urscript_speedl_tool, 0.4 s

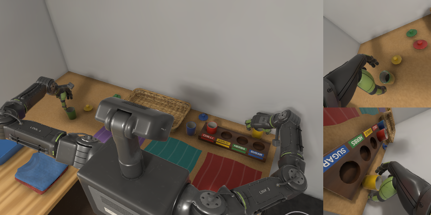R 422 923 855, 24 88 41, -88 1 48, 69, tips 15 5 125, 24 88 125, 6 89 126, -10 40 66, -21 39 60. L -539 859 1038, 0 100 0, 2 0 -100, 72, tips 15 -3 124, 24 -90 126, 6 -90 125, -10 -40 66, -21 -39 60. Base. Camera 971, -3 66 75, 100 5 0

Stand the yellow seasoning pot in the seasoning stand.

speedl(in_tool([0.002, 0.001, 0.004, 0.00, 0.00, 0.00]), a=5) # right
rq_move(93) # right
set_thumb([0.001, 0.012, 0.000]) # right
set_index([0.000, -0.012, 0.001]) # right
set_middle([0.002, -0.014, 0.000]) # right
set_ring([0.000, 0.000, 0.000]) # right
set_little([0.000, 0.000, 0.000]) # right
speedl(in_tool([0.000, 0.000, 0.000, 0.00, 0.00, 0.00]), a=5) # left
rq_move(65) # left
set_thumb([0.000, 0.000, 0.000]) # left
set_index([0.000, 0.000, 0.000]) # left
set_middle([0.000, 0.000, 0.000]) # left
set_ring([0.000, 0.000, 0.000]) # left
set_little([0.000, 0.000, 0.000]) # left
set_base([0.000, 0.000, 0.000])
